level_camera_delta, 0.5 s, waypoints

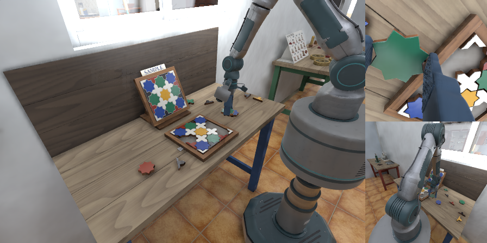R 211 533 879, -6 98 -17, -36 -18 -91, 65. Base. Camera 611, -2 55 83, 100 4 0

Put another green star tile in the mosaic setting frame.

R414510442499504500490 B500500500
